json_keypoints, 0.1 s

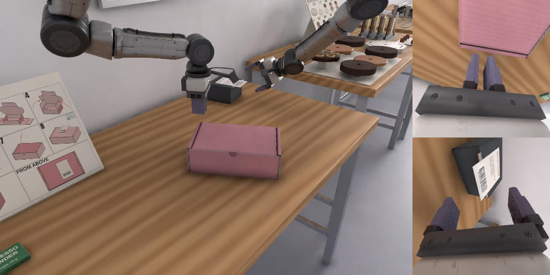R 512 -252 907, 62 60 -50, 36 35 86, 86. L 213 65 951, 0 0 -100, -89 45 0, 12. Base. Camera -634 305 1351, 83 -25 -49, -30 -95 -1
{"right": {"points": [436.9, -324.1, 967.0, 492.4, -270.6, 860.9, 530.8, -233.8, 952.1]}, "left": {"points": [212.7, 64.8, 1070.5, 198.8, 72.5, 950.5, 227.7, 57.8, 950.6]}, "base": [0.0, 0.0, 0.000]}

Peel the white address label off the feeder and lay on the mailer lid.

{"right": {"points": [440.2, -320.8, 964.9, 502.6, -260.1, 876.1, 526.4, -237.1, 932.8]}, "left": {"points": [213.0, 65.3, 1070.6, 199.0, 73.1, 950.6, 228.0, 58.4, 950.6]}, "base": [0.1, 0.0, 0.000]}
